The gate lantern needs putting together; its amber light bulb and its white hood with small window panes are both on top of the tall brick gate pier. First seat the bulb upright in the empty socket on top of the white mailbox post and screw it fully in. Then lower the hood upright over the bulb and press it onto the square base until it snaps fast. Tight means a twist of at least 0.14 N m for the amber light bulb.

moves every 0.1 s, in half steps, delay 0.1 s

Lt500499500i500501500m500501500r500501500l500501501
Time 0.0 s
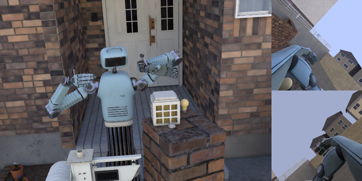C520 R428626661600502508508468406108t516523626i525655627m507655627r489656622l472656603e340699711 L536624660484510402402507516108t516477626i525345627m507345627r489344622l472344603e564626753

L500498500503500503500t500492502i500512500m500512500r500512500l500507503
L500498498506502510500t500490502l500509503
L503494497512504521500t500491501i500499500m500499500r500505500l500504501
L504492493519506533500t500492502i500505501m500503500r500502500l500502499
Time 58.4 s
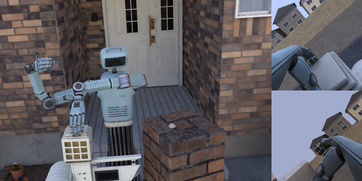C520 R372598658600502508508468406108t516523626i525655627m507655627r489656622l472656603e334682712 L406685606502600499494501600103t516470627i525351627m507350628r489351622l473353606e472641678

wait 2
L504498501500500498500
L504500501
L502504502501498496500
L502508502
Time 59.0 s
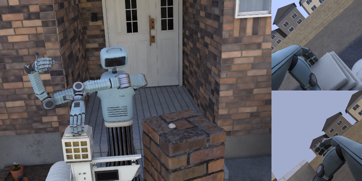C520 R372598658600502508508468406108t516523626i525655627m507655627r489656622l472656603e334682712 L406685606503600499494501600103t516470627i525351627m507350628r489351622l473353606e472641678

L502510502
L502512502
L503512503
L504518501
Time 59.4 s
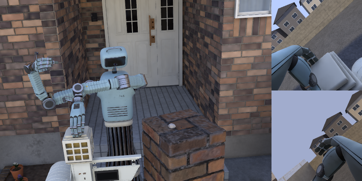C520 R372598658600502508508468406108t516523626i525655627m507655627r489656622l472656603e334682712 L406687607504600500493501600103t516470627i525351627m507350628r489351622l473353606e471642678

L502524500
L502530500
L502534500
L502536498
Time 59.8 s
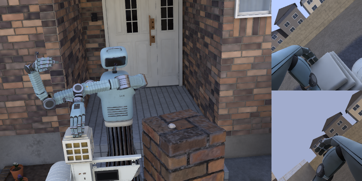C520 R372598659600502508508468406108t516523626i525655627m507655627r489656622l472656603e334682712 L406688607504600499493502600103t516470627i525350627m507350627r489350622l473353606e471643678

L502534498502500498500
hold
hold
hold
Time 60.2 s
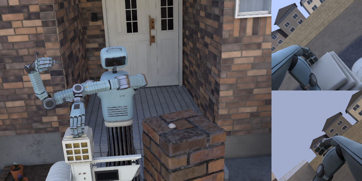C520 R372598659600502508508468406108t516523626i525655627m507655627r489656622l472656603e334682712 L406688607504600499493502600103t516470627i525350627m507350627r489350622l473353606e471643678

L504530499
L504522499
L504512499
L504502499
L504496499
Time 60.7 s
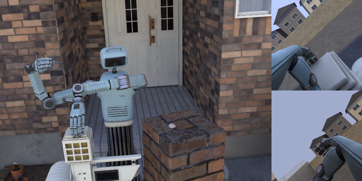C520 R372598658600502508508468406108t516523626i525655627m507655627r489656622l472656603e334682712 L406688607505600499493501600103t516470627i525350627m507350627r489350622l473353606e471643678

L504492501
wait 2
L506492501
hold
L506496501t500488501i500510503m500506501r500502501
